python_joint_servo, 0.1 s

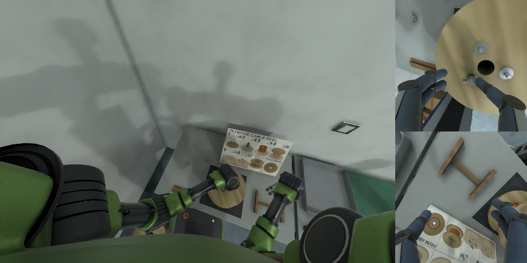R joints 31 -17 113 -18 -60 -152, 353 -422 188, 0 0 -100, -56 83 0, 112, tips 0 -65 145, 12 64 147, -12 64 147. L joints -54 2 91 16 -75 138, 315 -103 152, 2 28 -96, -6 -96 -28, 51, tips 0 34 145, 12 -33 146, -12 -34 146. Torso joints 842. Base. Camera 103 10 1033, 55 9 -83, 15 -99 0
right.servo_j([0.549, -0.294, 1.976, -0.312, -1.055, -2.647])
right.gripper.move(0.112)
right.move_thumb(0.000, -0.065, 0.145)
right.move_index(0.012, 0.064, 0.147)
right.move_middle(-0.012, 0.064, 0.147)
left.servo_j([-0.937, 0.034, 1.586, 0.273, -1.304, 2.412])
left.gripper.move(0.051)
left.move_thumb(0.000, 0.034, 0.145)
left.move_index(0.012, -0.033, 0.146)
left.move_middle(-0.012, -0.034, 0.146)
torso.move(0.842)
base.move(0.000, 0.000, 0.000)

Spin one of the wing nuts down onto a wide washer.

right.servo_j([0.549, -0.295, 1.978, -0.311, -1.055, -2.648])
right.move_thumb(0.000, -0.065, 0.146)
left.servo_j([-0.971, 0.001, 1.625, 0.264, -1.301, 2.446])
left.gripper.move(0.055)
left.move_thumb(0.000, 0.038, 0.145)
left.move_index(0.012, -0.034, 0.146)
left.move_middle(-0.012, -0.033, 0.146)
